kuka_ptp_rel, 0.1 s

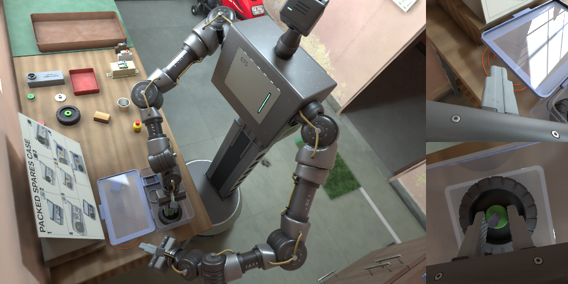R joints 60 -4 -102 72 -47 -23 -102, 440 121 45, 8 37 -93, 98 -22 0, 28. L joints 38 38 -51 75 -41 5 -143, 611 201 124, 41 -71 -57, -87 -49 0, 0. Torso joints 873. Base. Camera 761 367 1169, -49 -32 -81, -78 57 26

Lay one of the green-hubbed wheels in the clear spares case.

R: GRIP(42.7)
L: GRIP(0.5)
